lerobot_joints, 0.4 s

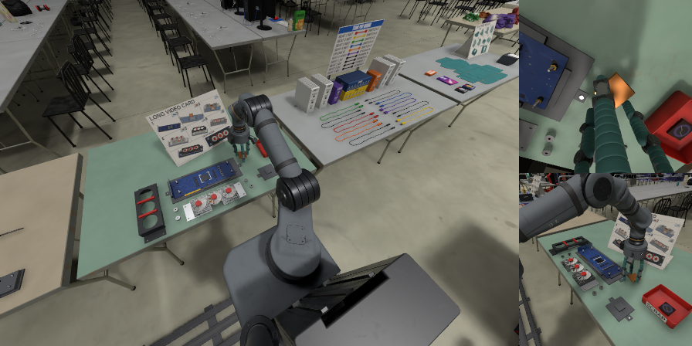R joints 35 -34 62 68 -15 59 -91, 660 -96 38, 0 1 -100, 96 -28 0, 58. Torso joints 774. Base. Camera 6 134 799, 53 -28 -81, -46 -89 0
{"j1.pos": 34.6, "j2.pos": -33.5, "j3.pos": 61.9, "j4.pos": 67.8, "j5.pos": -15.4, "j6.pos": 58.9, "j7.pos": -91.1, "grip.pos": 46, "t1.pos": 774.3, "forward.pos": 0.0, "left.pos": 0.0, "turn_left.pos": 0.0}

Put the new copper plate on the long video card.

{"j1.pos": 32.2, "j2.pos": -38.7, "j3.pos": 55.3, "j4.pos": 70.6, "j5.pos": -16.8, "j6.pos": 63.9, "j7.pos": -64.4, "grip.pos": 38, "t1.pos": 774.0, "forward.pos": 0.0, "left.pos": 0.0, "turn_left.pos": 0.0}
